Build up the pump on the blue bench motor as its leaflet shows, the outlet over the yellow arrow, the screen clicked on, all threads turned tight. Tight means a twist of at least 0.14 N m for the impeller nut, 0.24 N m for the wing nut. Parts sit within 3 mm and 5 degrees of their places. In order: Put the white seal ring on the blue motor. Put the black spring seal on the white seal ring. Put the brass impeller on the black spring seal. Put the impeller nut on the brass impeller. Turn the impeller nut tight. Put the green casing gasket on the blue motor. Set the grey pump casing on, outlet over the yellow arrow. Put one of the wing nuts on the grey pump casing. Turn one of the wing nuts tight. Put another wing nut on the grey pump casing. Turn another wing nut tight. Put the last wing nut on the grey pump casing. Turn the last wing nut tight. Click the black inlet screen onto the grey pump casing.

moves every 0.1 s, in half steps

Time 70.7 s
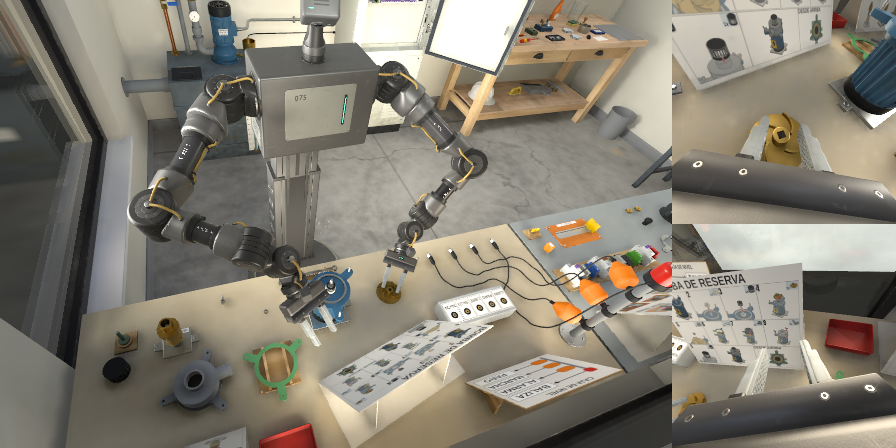C549 R515708334555562444429500430044e413659382 L574764401472557423406499534040e632681482

L502510501
L500504500
hold
L500500500500500500460
hold
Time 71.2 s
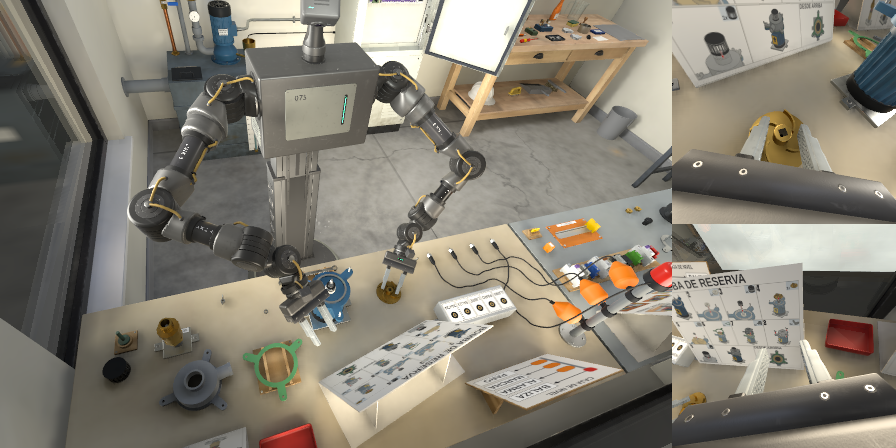C549 R515708334555562444429500430044e413659382 L575765401472557423406500534040e632682482

hold
hold
hold
hold
hold
hold
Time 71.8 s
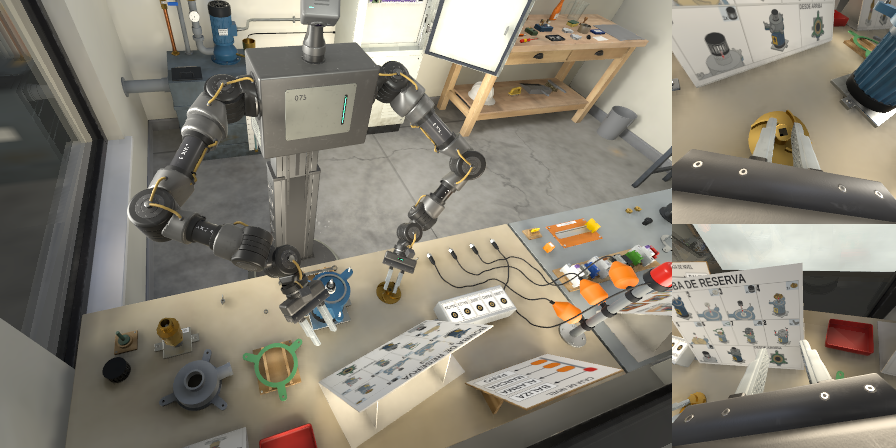C549 R515708334555562444429500430044e413659382 L575765401472557423406500534022e632682482

L496474495
L490444489500498500500
L481418474500494500500e515456481
L470410465500492500500e507454467
L460406455500492500500
